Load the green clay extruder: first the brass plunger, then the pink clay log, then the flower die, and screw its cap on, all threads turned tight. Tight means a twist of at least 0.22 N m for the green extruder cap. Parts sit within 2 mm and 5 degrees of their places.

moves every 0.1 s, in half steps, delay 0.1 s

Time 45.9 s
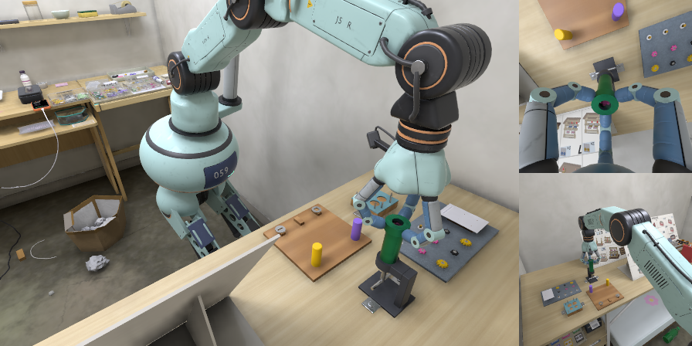C532 R550584340500600500590500457031t500476632i519512632m480512632e501506410

R499498501501620499500
R499498501501616499500
R499498501499616499500
R499498501499618499500
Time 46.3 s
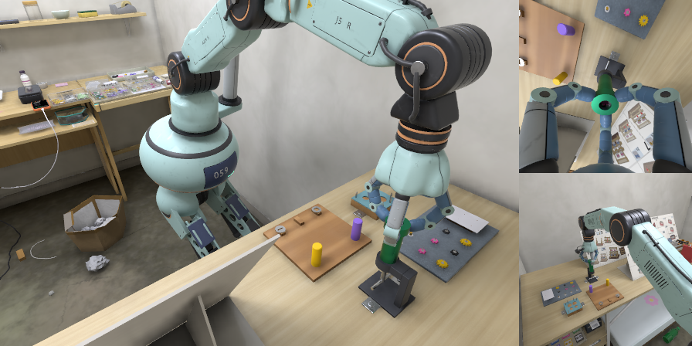C532 R550584339500600500523500403031t500476631i520511632m480512632e501506410

R499498501499618499500
R499498501501616499500t500511494m515488489
R500498503501616499500
R500498503499616499500
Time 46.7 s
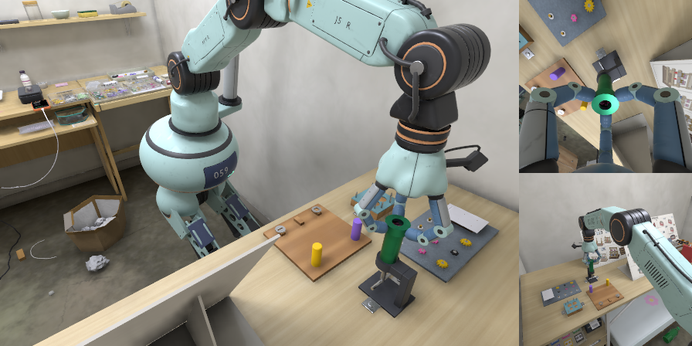C532 R550584339500600501439501421031t500476632i520511632m480512632e501507409

R500498503497618500500
R500498503500618500500
R500498503500616500500
R500498503499616499500
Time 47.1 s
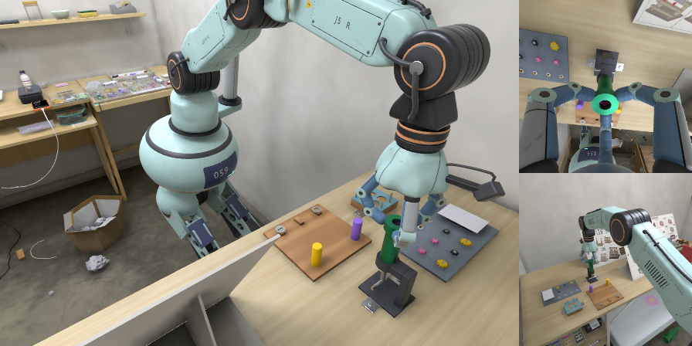C532 R550584339500600501400500497031t500476632i520511632m480512632e501507409

R500498503499616499500
R501498501500592500500t500506497i491495495m508493495
R501498501500544500500t500500499i499500500m501500500
Rt500498500i502501500m498501500
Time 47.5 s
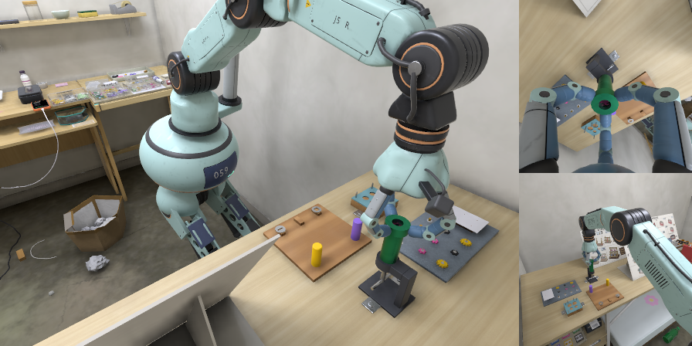C532 R550584340500600500424500565031t500476632i520511632m480512632e501506410

Rt500496500i503502500m496502500
hold
hold
Ri502501500m499501500
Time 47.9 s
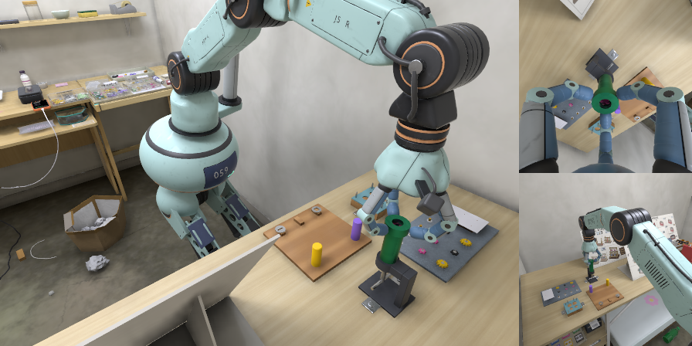C532 R550584340500600500425500566038t500472632i523513633m477514632e501506410

R500502500500474500500
R500502500500426500500i501501500m499500500
R500500500500394503500t500500501
R500500500500386503500
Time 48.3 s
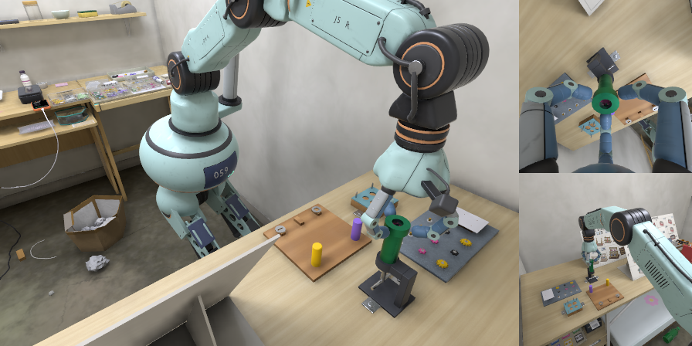C532 R550584340500600500406500535041t500471632i525514633m476514632e501506410

R500500500500384500500
R500500500500384500500
R500500500500384500500
R500500500501382501500
